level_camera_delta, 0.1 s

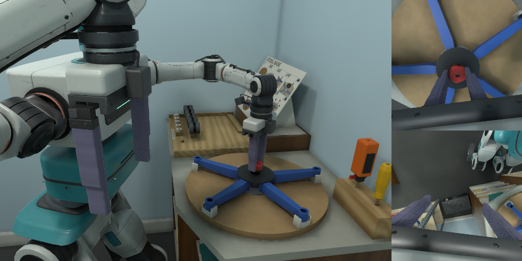R -104 227 368, 0 100 0, 22 0 98, 128. L 196 467 828, 0 100 0, 64 0 77, 39. Base. Camera 1350, 0 39 92, 100 0 0

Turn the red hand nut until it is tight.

R500500500 L499500500501548500491 B500500500
